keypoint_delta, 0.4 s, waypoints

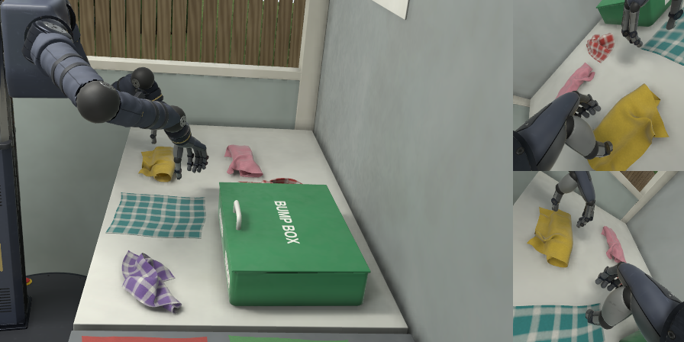R -153 749 1715, 0 100 0, 43 0 90, 52, tips 15 13 124, 21 80 126, 4 80 125, -13 81 121, -27 83 109. L -239 751 1939, -11 99 3, -99 -11 9, 62, tips 15 -8 124, 21 -86 125, 4 -85 125, -12 -86 122, -27 -88 109. Base. Camera 832, 3 39 92, 100 -8 0

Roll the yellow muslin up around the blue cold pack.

R500500500502500504498499496t500500500i500500500m500500500r500500500l500500500 L507497497510502478501498506t500500500i500500500m500500500r500500500 B500500500
